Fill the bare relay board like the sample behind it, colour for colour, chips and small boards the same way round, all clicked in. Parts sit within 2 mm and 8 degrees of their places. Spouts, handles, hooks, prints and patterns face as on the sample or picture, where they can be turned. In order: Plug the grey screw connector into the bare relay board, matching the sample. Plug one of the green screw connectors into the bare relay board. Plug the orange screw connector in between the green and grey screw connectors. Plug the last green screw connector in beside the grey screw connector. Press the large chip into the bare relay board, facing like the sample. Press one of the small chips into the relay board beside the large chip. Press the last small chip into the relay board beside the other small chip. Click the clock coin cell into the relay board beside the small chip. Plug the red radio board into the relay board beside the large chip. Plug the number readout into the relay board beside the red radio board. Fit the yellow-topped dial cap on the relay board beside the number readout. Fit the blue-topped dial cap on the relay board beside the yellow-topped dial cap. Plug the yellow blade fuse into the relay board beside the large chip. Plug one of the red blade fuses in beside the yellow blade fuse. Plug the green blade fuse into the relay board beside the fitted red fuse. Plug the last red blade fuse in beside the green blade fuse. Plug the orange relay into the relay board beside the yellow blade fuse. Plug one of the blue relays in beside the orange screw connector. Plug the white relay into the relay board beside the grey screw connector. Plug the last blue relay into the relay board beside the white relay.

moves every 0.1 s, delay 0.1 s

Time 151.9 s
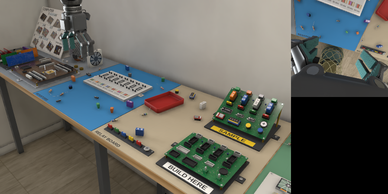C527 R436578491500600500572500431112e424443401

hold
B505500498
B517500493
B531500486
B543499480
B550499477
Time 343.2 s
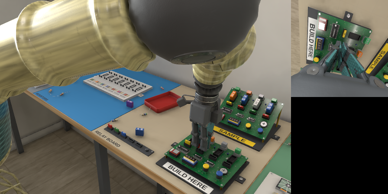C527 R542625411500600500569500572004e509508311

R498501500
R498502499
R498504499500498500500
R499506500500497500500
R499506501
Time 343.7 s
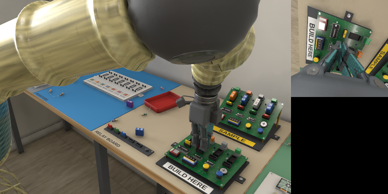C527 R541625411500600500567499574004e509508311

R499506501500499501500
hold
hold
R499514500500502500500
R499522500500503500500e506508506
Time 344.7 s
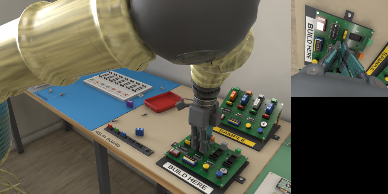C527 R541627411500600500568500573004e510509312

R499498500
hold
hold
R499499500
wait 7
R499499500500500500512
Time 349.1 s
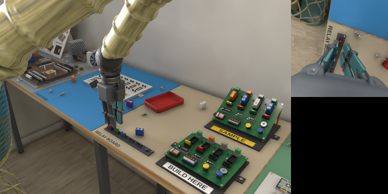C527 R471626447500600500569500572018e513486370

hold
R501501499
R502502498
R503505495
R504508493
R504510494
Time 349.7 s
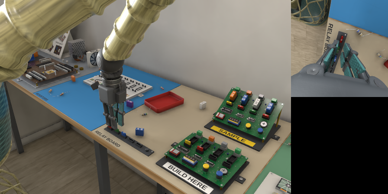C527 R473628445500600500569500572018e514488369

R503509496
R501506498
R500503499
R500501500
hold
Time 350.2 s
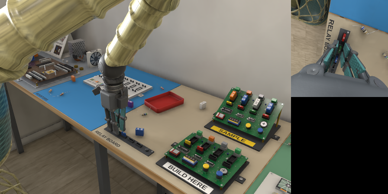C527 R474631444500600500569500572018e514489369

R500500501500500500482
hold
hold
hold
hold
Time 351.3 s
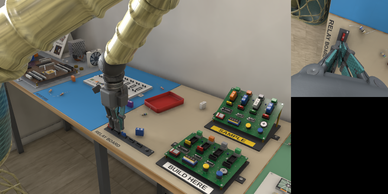C527 R474628444500600500569500572004e514488366

R513478493
R522478488e494496460
R531480483e495502452
R539484479e495507448
R545488476e494511449
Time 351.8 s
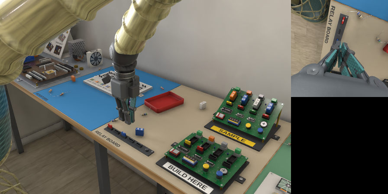C527 R488617436499600501569500572004e510487342

R548490475e494514451
R549491474e493515454
R550493474e493516459
R550495474e493517464
R550498474e494517469
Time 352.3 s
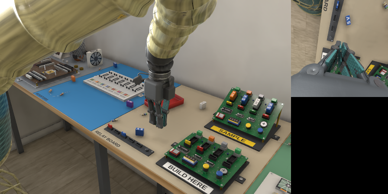C527 R515613422498600501569500572004e507497317

R550500474e496518474
R549503474e497517478
R548506474e498516483
R543509477e500515488
R537511481499500498500e501513492
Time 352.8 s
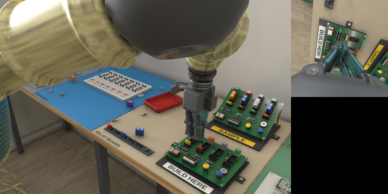C527 R542616407499600501569500572004e505507305

R528513485e502509497
R519513490e503507500
R510511495
R504509499
R500505500
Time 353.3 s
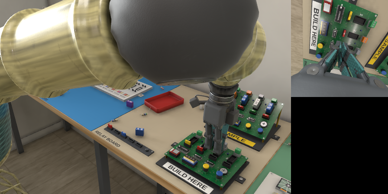C527 R550622403500600500569500572004e506511304

R499502500
hold
hold
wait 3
R500501501
R500503501
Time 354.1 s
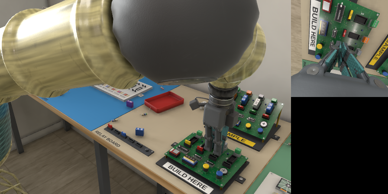C527 R550623403500600500569500572004e507511305

R500503501
R499503501
R499503500
R500502500
R501501501
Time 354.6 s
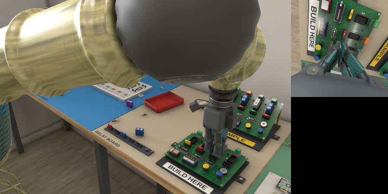C527 R550624403500600500569500572004e507511305

R501501501
R500501501
R498501501
R498502500
R498502498
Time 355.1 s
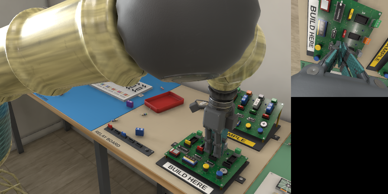C527 R550625403500600500569500572004e507511306

R499504499500499501500
R499507500499497501500
hold
R499506500500499500500
hold
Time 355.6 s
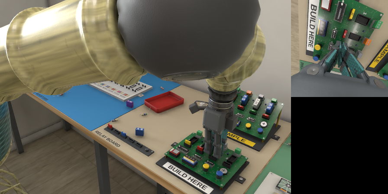C527 R550625403500600500567500574004e507511306

hold
R499514500500502501500e504507503
R499522500500503501500e506508506
R499522500e506508506
R499518500500501501500
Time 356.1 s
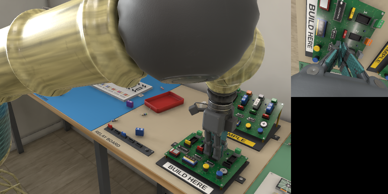C527 R550627403501600500569500573004e508512307

R499512499
R499505499
R499502500
R499499500
hold
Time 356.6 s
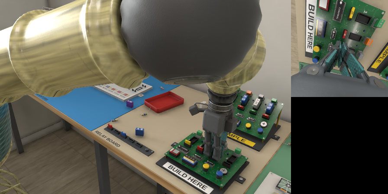C527 R550627403500600500569500572004e508512307

hold
R499498500
hold
hold
R499499500
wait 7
R499499500500500500512
hold
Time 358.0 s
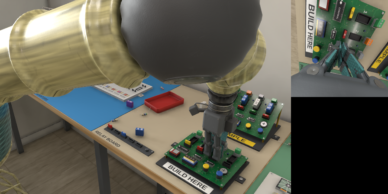C527 R550627403500600500569500572005e508512306

hold
hold
hold
R500497501
R500494501
R498488501
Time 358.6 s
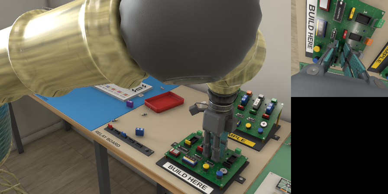C527 R550626403500600500569500572018e508511306

R495483502
R489479506
R481479512e496491500
R471484518e498489505
R462490523e501486513
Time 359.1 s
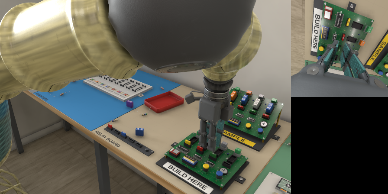C527 R542616408500600500569500572018e505506306

R456494526e503483519
R452497528e504482524
R450500529e505481529
R451501530e506482533
R451503529e507484536
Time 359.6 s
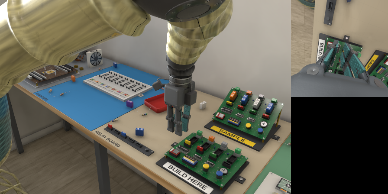C527 R516615423501600500569500572018e508496321

R451505529
R451506529
R451507529501500501500e505486549
R451508529e505490550
R451508529e504490554
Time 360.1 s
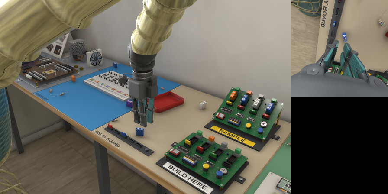C527 R490618439501600500569500572018e511486347

R452508529e501491557
R454509528e499493557
R461510523e499497551
R470511518e499500542
R480511512
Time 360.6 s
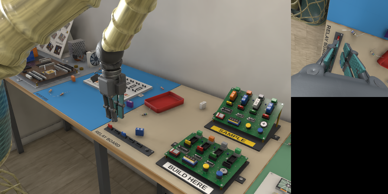C527 R469622451501600499569500572018e510482377

R489509507
R495505504
R499503501
hold
hold
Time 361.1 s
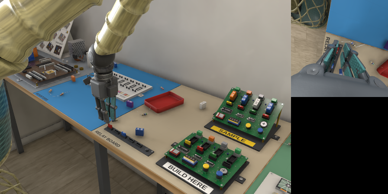C527 R465626454500600500569500572018e510484382

hold
hold
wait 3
R500500499
R501502498
R503505496
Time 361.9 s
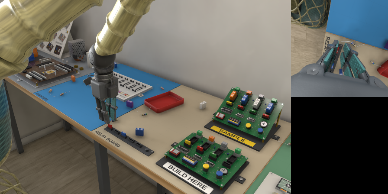C527 R466627453500600500569500572018e510484382

R505509493
R505510493
R503509495
R501506499
R500503500
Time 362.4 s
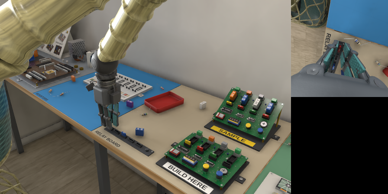C527 R467631451500600500569500572018e512486381

hold
hold
R499500500500500500482
hold
hold
hold
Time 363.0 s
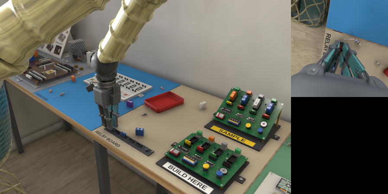C527 R467631451500600500569500572004e512486381

hold
hold
R500498500
R500495500e501500494
R501489500
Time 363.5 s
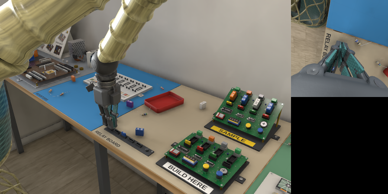C527 R467630450500600500569500572004e512486380

R503482499
R509477495
R516476489e497493461
R527479483e499499450
R538484478e499504444
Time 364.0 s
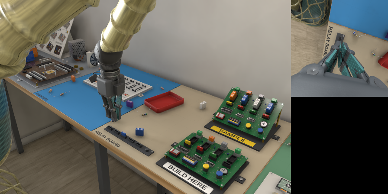C527 R475619446500600501569500572004e510482362

R544488474e499509442
R547490472e497511443
R548491471e495513446
R548492471e494515449
R548492471e493516453
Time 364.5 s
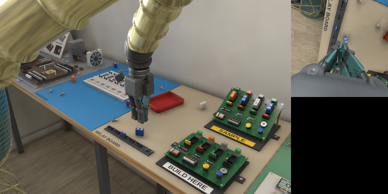C527 R502613429499600501569500572004e508490330

R548493471e492516458
R549495472e493518463
R549497472e494519467
R549500471e495519471
R549503470e496519476
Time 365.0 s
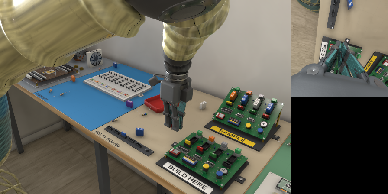C527 R526611415499600501569500572004e504501309

R549505471e497519480
R548506472e498517485
R546508473e499515488
R542509475e501514493
R533512479e502511496
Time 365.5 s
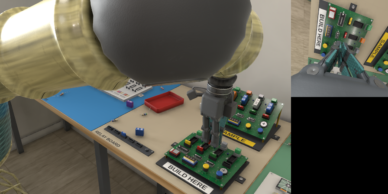C527 R551615400499600501569500572004e503511300

R524514486e503508500
R514514493e503505501
R506511497499500499500e503504502
R501506499
R500503500
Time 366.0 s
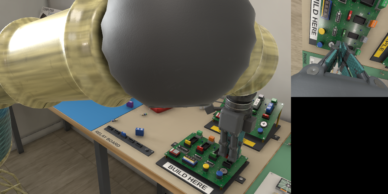C527 R558622395500600500569500572004e505514300

hold
hold
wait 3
R499501501
R499503501
R499504501
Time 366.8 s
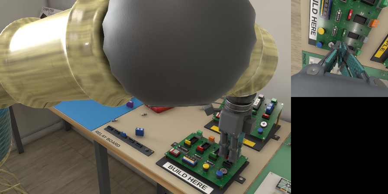C527 R558623395499600500569500572004e505514301

R499503500
R499502500
R499502501
R500502501
R501501501
